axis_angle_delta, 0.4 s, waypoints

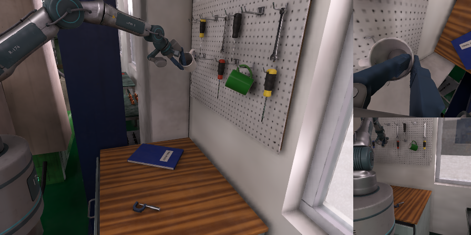R 894 222 606, 73 20 -65, -68 29 -67, 6. Camera 305 -793 757, 45 82 -35, 88 -48 1

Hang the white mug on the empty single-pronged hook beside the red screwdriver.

position: 5.3 -1.1 -3.1; rotation: 0.25 -0.83 -0.51 2.5; gripper: 0.0
